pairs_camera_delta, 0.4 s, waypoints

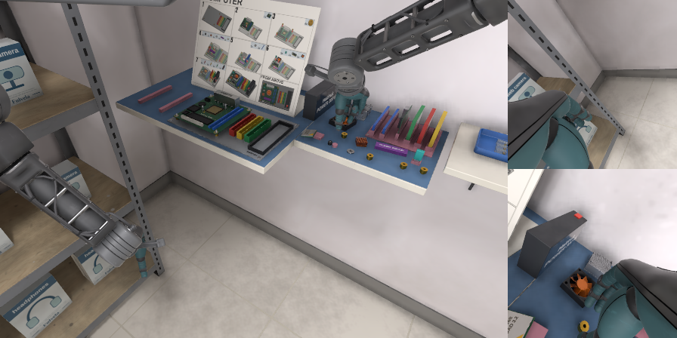R 239 -127 827, -1 77 64, 59 -51 62, 33, tips 15 23 124, 23 70 125, 6 72 125, -10 40 66. L -308 242 851, 0 77 63, 34 60 -72, 96, tips 15 12 123, 21 -106 124, 4 -106 125, -13 -107 122. Camera 1364, 0 -77 -64

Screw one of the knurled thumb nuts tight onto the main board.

R: position x=+12 y=+8 z=+6 rotation rx=+0.4 ry=-0.7 rz=-0.9 grip=-20 thumb thumb_x=+1 thumb_y=+16 thumb_z=-3 index index_x=-1 index_y=-10 index_z=-1 middle middle_x=+0 middle_y=-11 middle_z=-2 ring ring_x=+0 ring_y=+0 ring_z=+0 | L: position x=+0 y=+0 z=+0
